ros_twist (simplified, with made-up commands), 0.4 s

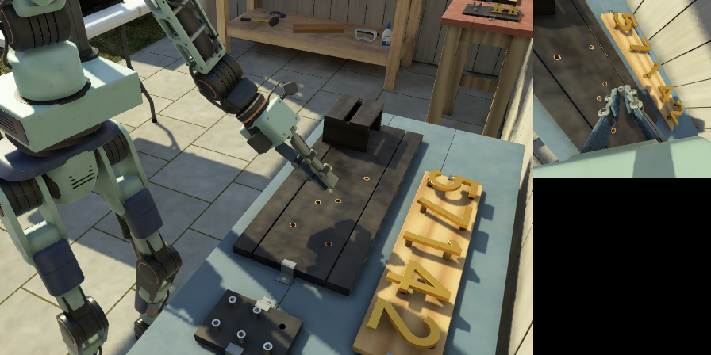R 563 222 83, 65 32 -69, 75 -15 64, 12. Base. Camera 940 -419 633, -51 62 -60, 78 63 0

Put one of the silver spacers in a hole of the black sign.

twist: {linear: {x: 0.003, y: 0.017, z: -0.008}, angular: {x: 0.56, y: 0.11, z: -0.41}}
gripper: {position: 0.000}
cmd_vel: {linear: {x: 0.000, y: 0.000}, angular: {z: 0.000}}
